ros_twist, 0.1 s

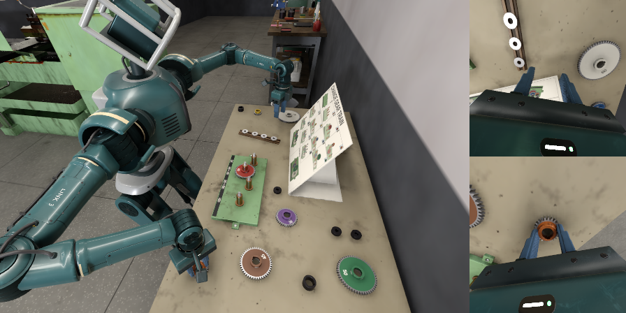R 285 -367 22, 0 0 -100, -66 -75 0, 36. L 460 360 112, 1 0 -100, 46 89 0, 50. Base. Camera 464 -624 687, -17 73 -66, 98 20 -3

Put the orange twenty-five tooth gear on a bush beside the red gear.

right_twist: {linear: {x: -0.001, y: -0.001, z: -0.003}, angular: {x: 0.00, y: 0.00, z: 0.00}}
right_gripper: {position: 0.000}
left_twist: {linear: {x: 0.000, y: 0.000, z: 0.000}, angular: {x: 0.00, y: 0.00, z: 0.00}}
left_gripper: {position: 0.050}
cmd_vel: {linear: {x: 0.000, y: 0.000}, angular: {z: 0.00}}
